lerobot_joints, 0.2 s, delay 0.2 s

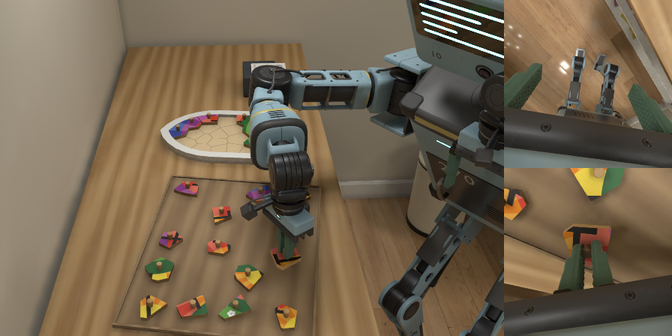R joints 130 36 -95 96 -84 89 67, 541 -174 75, 0 0 -100, -13 -99 0, 11. L joints 139 27 -60 114 -58 115 -81, 350 107 289, 0 0 -100, 0 -100 0, 110. Torso joints 335. Base. Camera 1142 413 915, -52 -61 -60, -75 66 -1
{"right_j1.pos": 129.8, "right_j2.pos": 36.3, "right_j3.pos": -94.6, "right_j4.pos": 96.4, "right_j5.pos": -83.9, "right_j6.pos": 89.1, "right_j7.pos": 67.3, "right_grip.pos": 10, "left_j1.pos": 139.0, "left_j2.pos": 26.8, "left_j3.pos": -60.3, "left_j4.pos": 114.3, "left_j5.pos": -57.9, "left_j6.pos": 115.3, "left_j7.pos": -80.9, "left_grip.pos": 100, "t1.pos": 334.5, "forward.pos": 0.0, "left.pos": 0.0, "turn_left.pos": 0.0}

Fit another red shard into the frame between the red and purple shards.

{"right_j1.pos": 131.1, "right_j2.pos": 53.2, "right_j3.pos": -95.3, "right_j4.pos": 109.2, "right_j5.pos": -84.4, "right_j6.pos": 90.2, "right_j7.pos": 66.1, "right_grip.pos": 6, "left_j1.pos": 138.8, "left_j2.pos": 26.9, "left_j3.pos": -60.4, "left_j4.pos": 114.5, "left_j5.pos": -58.0, "left_j6.pos": 115.2, "left_j7.pos": -81.0, "left_grip.pos": 100, "t1.pos": 336.2, "forward.pos": 0.1, "left.pos": 0.0, "turn_left.pos": 0.0}
